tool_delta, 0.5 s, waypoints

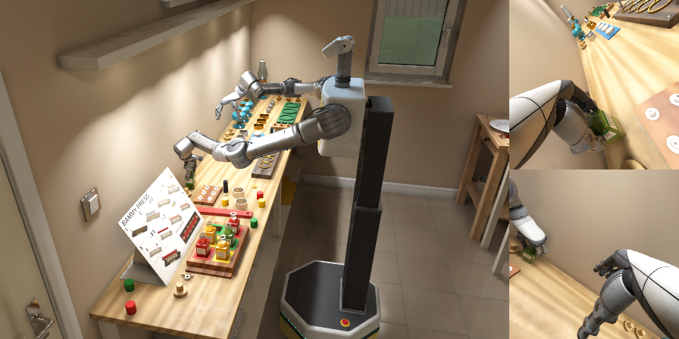R -138 766 1994, 0 100 0, -98 0 21, 104, tips 9 -10 133, 25 112 135, 7 113 135, -11 113 131. L -334 996 1785, -14 99 2, -12 0 -99, 41, tips 13 -20 134, 25 -77 136, 7 -77 136, -11 -43 71. Base. Camera 1915, 0 48 88, 100 0 0

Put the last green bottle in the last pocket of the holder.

R500500500 L499501489500500500482t502477495i499511497m500510496r500500495 B500500500
